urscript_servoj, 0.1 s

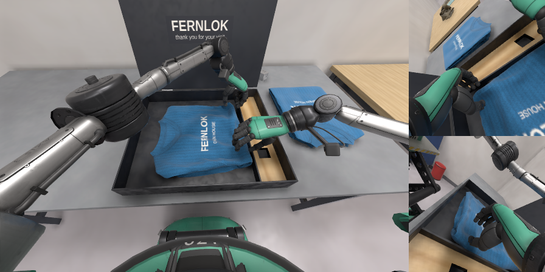R joints 60 80 -68 123 129 -49 -74, 363 -149 79, 1 32 -95, 0 95 32, 37, tips 15 21 124, 21 73 125, 4 73 125, -13 73 122, -27 75 110. L joints 88 -9 -76 36 95 -69 -50, 575 -143 78, -1 10 -99, -1 99 10, 37, tips 15 -21 124, 21 -73 125, 4 -73 125, -13 -73 122, -27 -75 109. Torso joints 221. Base. Camera 144 -4 460, 58 -3 -81, -5 -100 1
servoj([1.0448, 1.4049, -1.1917, 2.1384, 2.2585, -0.8554, -1.2856]) # right
rq_move(157) # right
set_thumb([0.015, 0.021, 0.124]) # right
set_index([0.021, 0.073, 0.125]) # right
set_middle([0.004, 0.073, 0.125]) # right
set_ring([-0.013, 0.073, 0.122]) # right
set_little([-0.027, 0.075, 0.110]) # right
servoj([1.5330, -0.1545, -1.3259, 0.6325, 1.6511, -1.2125, -0.8727]) # left
rq_move(157) # left
set_thumb([0.015, -0.021, 0.124]) # left
set_index([0.021, -0.073, 0.125]) # left
set_middle([0.004, -0.073, 0.125]) # left
set_ring([-0.013, -0.073, 0.122]) # left
set_little([-0.027, -0.075, 0.109]) # left
set_torso([0.221])
set_base([0.000, 0.000, 0.0000])

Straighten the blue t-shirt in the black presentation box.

servoj([1.0711, 1.4511, -1.1760, 2.1833, 2.2408, -0.8338, -1.1909]) # right
rq_move(116) # right
set_thumb([0.015, 0.012, 0.124]) # right
set_index([0.021, 0.081, 0.125]) # right
set_middle([0.004, 0.081, 0.125]) # right
set_ring([-0.013, 0.082, 0.122]) # right
set_little([-0.027, 0.084, 0.110]) # right
servoj([1.5600, -0.0649, -1.3767, 0.7753, 1.7021, -1.1719, -0.7688]) # left
rq_move(116) # left
set_thumb([0.015, -0.012, 0.124]) # left
set_index([0.021, -0.081, 0.125]) # left
set_middle([0.004, -0.082, 0.125]) # left
set_ring([-0.013, -0.082, 0.122]) # left
set_little([-0.027, -0.083, 0.109]) # left
set_base([0.000, 0.000, 0.0002])
